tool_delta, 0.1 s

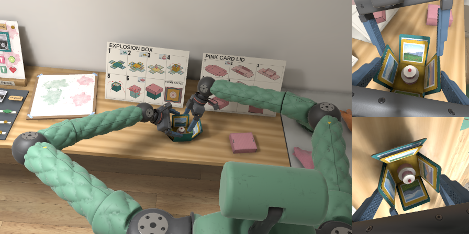R 134 1222 1041, -35 91 -24, 13 -21 -97, 110. L 89 1226 1025, 76 60 22, 12 20 -97, 110. Base. Camera 1314, 5 75 66, 100 -6 0

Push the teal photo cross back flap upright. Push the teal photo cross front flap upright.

R500510501500500500500 L499491500500500500500 B500500500
